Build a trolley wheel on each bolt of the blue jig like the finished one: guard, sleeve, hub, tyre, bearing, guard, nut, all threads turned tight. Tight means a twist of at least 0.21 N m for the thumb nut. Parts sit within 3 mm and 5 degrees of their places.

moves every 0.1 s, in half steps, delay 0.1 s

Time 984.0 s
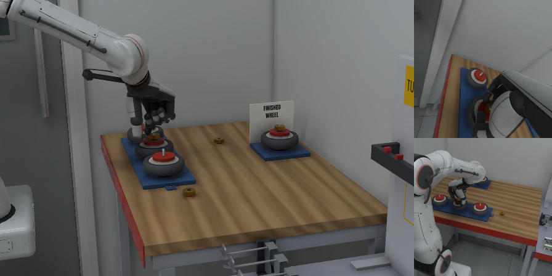C518 R457639668502600505526495596015t525541654i524593657m509562605r486557594l470556584e359537619

R565502490t499499500
R518506516i500494498
R482502525
R471500514i500499500
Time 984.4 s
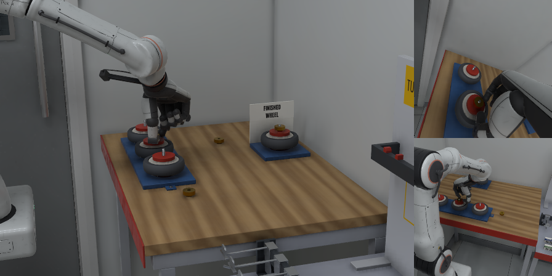C518 R466640669501600504526496596016t524540654i524593656m509562605r486557594l470556585e369537620

R479500507i500501500
hold
hold
hold
hold
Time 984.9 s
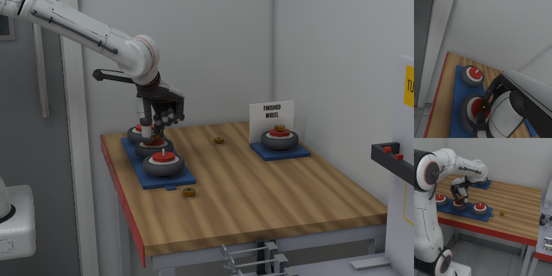C518 R463640670501600504526495596016t524540654i524593656m509562605r486557594l470556585e365537619

Rt500503500i500498500
Rt500505500i500495500
hold
Rt500499500i501495500
Rt501502498i501497498m500500499
Rt501511495i502489494m500500496r500501496l501501497
Rt502520492i503482491m500499495r500500496l501501496
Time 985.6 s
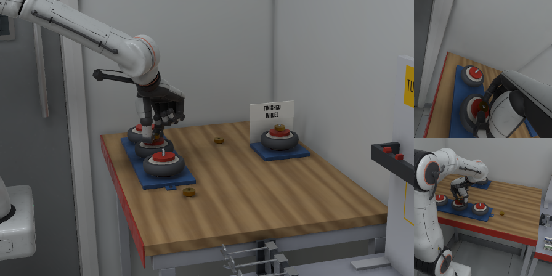C518 R463640670501600505526495596013t524541655i525590657m509562605r486557594l470556585e365537620

Rt502521491i503481490m500500495r500500496
R499496498500502500500t503521492i504481491m500500495r500500496l501501496
R498496496500512500500i504481491m500500495r500500496
R498496496500528500500t502517493i503484493m500500496r500501496l500501497
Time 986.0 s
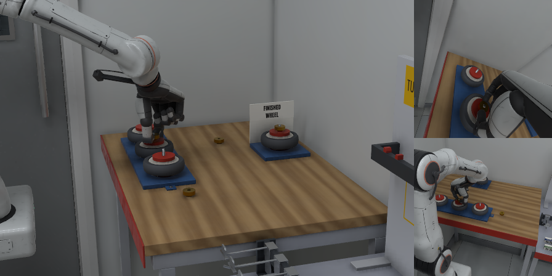C518 R463640670501600504527495596010t525544654i525588655m509561599r486557589l470557580e365537620

R498496496499546498500t501512495i501488495m500500496r500501496l500501497
R498498496501558497500t502514495i501486494m500500496r500501496l500501497
R497498497501556497500t502516494i502484493m500500496r499501496l500501497
R497498497499548498500t502518492i503482491m500501497r499501496l500501497
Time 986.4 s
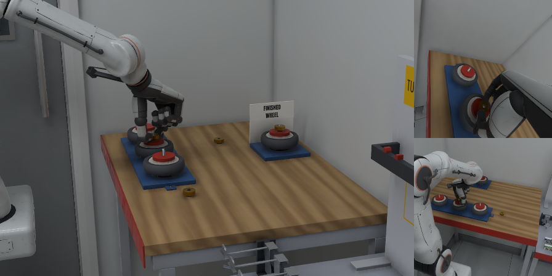C518 R463640670502600504555495583010t524544654i525589656m509561593r486558584l470558576e355537618

R498498496497544499500t503521491i504480490m500502498r499501497l500501497
R498498496499538498500m500502498r500502498
R497498499499532498500
R497498499499530498500t504519491r500502499
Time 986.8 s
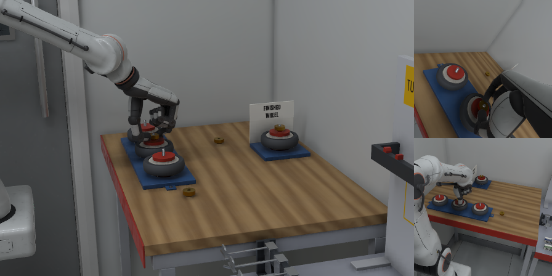C518 R463640669503600503579496561009t523545654i525588656m509563590r486559580l469560572e347538615

R497498499499530498500
R497498499499530498500
R497498499499528498500
R497498499500528500500
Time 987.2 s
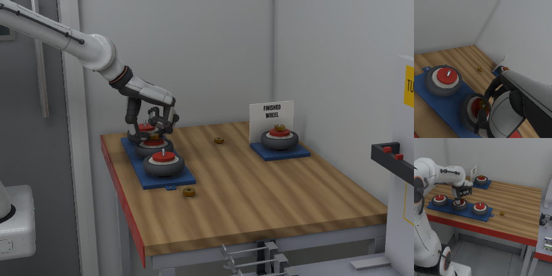C518 R463640669504600502591495541009t523546654i526588656m509564589r486561579l469560572e344538612

R497498499498530501500
R497498499497532499500
R497498499497536499500
R497498499499542498500
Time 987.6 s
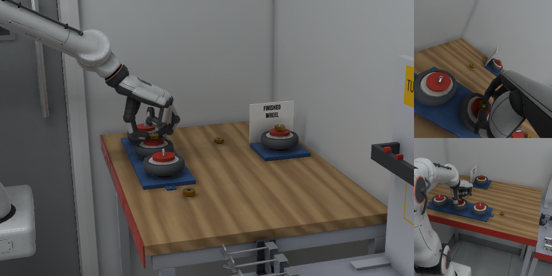C518 R462640669505600501598495520009t523546653i526588656m509564589r486561579l469560572e345538611

R497498499499548498500
R497496499497556499500
R498496501498564501500t505519492
R498496501498566501500
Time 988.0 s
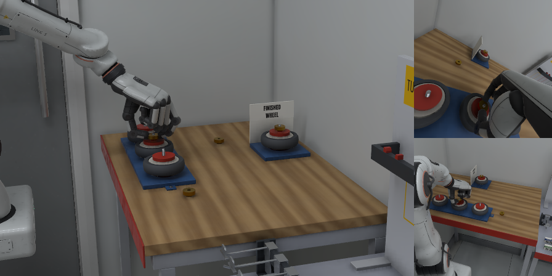C518 R462640669505600500599495485009t523546653i526588656m509564589r486561579l469560572e350538612

R498496501497566499500
R498498501497568499500
R498498501500568500500
R498498501500568500500
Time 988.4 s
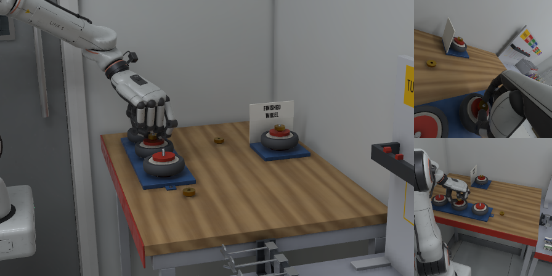C518 R462640669505600497579495440009t522546654i526588656m509564589r486561579l469560572e362537621

R498498501498568501500t507519491
R498498501499566503500
R498498501499564503500
R498498501498548501500
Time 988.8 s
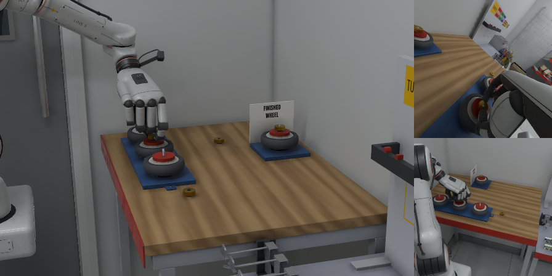C518 R461640670503600496541495409008t521546654i526588656m509564589r486561579l469560572e374539633

R499498498500500500500
hold
Rt510519492
hold
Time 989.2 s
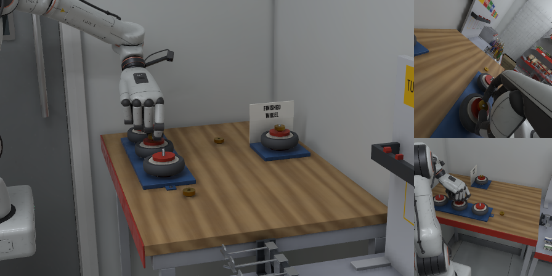C518 R461640670502600495531495405009t522546653i526588656m509564589r486561579l469560572e376540636

hold
Rt508518492i502482491
R499498498500500500500t504509497i501491496
R499494498t500499500i501500500
R497478499500498500500i501501500
R500458494500496500500t500499500i500501500
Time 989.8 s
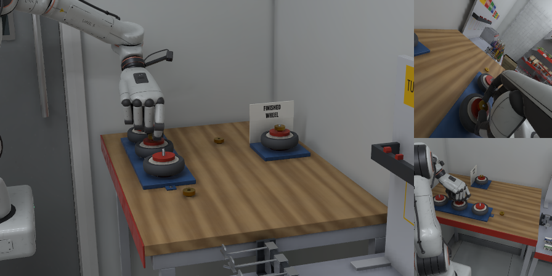C518 R461640670502600495532495405010t522545654i526589656m509564589r486561579l469560572e376540635

R507446475500484500500t500498500i499502500
R518450454501470502500t501493500i499507500m500499506r500498505l501498505
R523466441501464502500t501492500i498507500m500499508l500498504
R524482434500462500500m500499508r500498510l501497508
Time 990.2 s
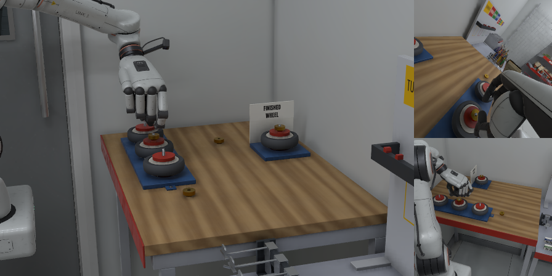C518 R463631665502600496544496410014t522542654i525592656m509563590r486560580l469559573e370538629

R524494432500462500500t501497501m500500509r500498507l500499505
R524498432500462500500i500501501m500500508r500500505l500500505
R524502434502462499500i500501500r500500503l500500502
R526506433502462499500i500501500r500500503l501500502
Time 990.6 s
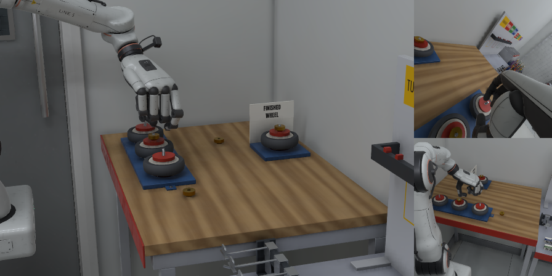C518 R469628651501600497568497427022t523536655i524597656m509562602r486558590l469557581e359537619

R525510431500462500500m500499501l501500502
R524512432500462500500r500499502l501500502
R524514434502462499500l500499502
R525516435501464497500
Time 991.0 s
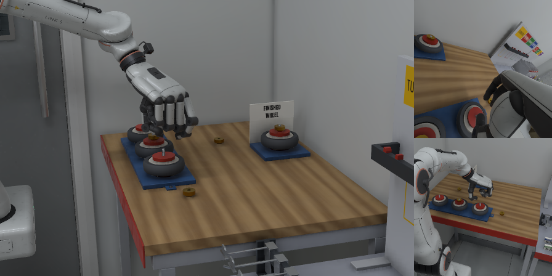C518 R475630637500600498586499450023t523536655i524597656m509562605r486557593l470557583e351537615

R523520436501464497500l500499501
R522520439499466498500
R520520444499470498500
R519520451502472499500
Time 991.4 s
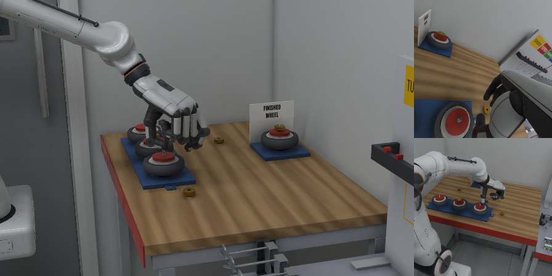C518 R480634623500600499597500475022t524536655i524598656m509561605r486557594l469555585e350537618

R518520454502474499500
R517522456502474499500
R515526457500474500500
R515528459499476498500
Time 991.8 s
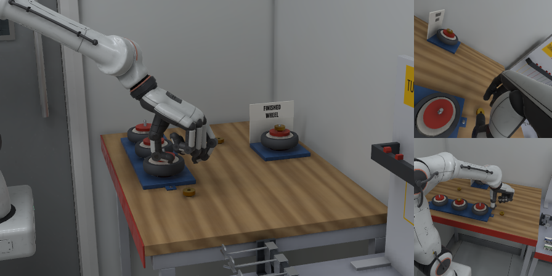C518 R484639614500600500600500496022t524536655i524598656m509561605r486557594l469555585e356537619

R511528469501482497500
R506524482502488499500
R501514493500494500500
R499504498
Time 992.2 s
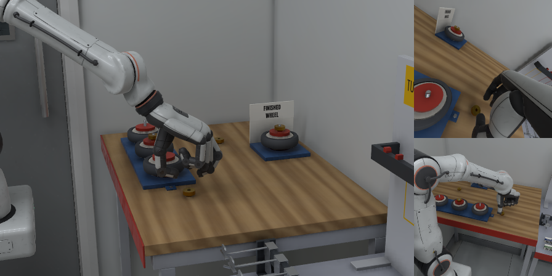C518 R487645607500600500599500510022t524536655i524598656m509561605r486557594l469555585e363537618

hold
hold
R501512502500498500500
R502524504
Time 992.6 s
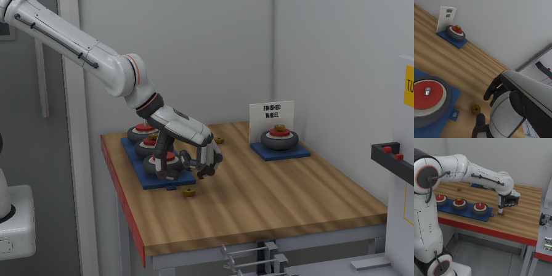C518 R487645607500600500599500511022t524536655i524598656m509561605r486557594l469555585e364537618

R501534502
R500536500
R498530501
R498520501
